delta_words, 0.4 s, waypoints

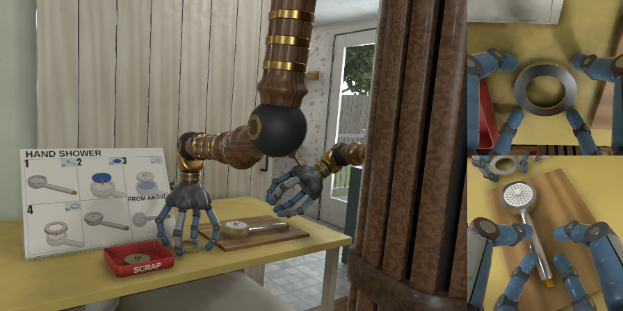R 162 318 1216, -76 64 -13, 33 55 77, 49, tips 0 -37 179, 31 0 179, 0 31 180, -31 0 179. L -112 397 1044, 0 100 0, 19 0 98, 108, tips 0 64 179, 64 0 179, 0 -64 179, -63 0 179. Camera 416, 1 13 99, 100 -6 0

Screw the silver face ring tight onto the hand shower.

R right 0 tipaway 0 close 9t500505498i495500498m500493497r506500497 L right 0 cw 1 open 1t500500500i500500500m500500500r499500500
